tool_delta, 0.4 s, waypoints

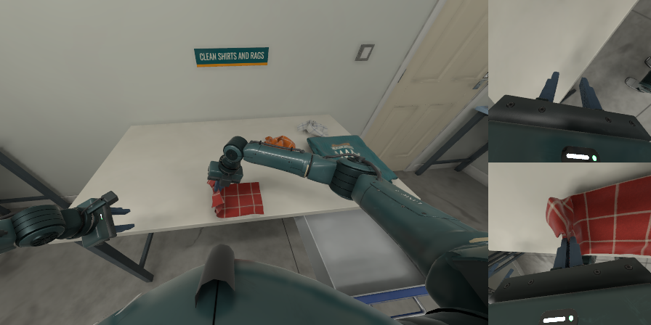R -98 489 384, -36 93 4, 93 35 13, 3. L -371 482 254, 13 85 51, 48 39 -78, 40. Base. Head -7 43. Camera 1380, 0 68 73, 100 0 0

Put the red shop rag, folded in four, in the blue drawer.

R501543488522500501497 B500500500 E499500
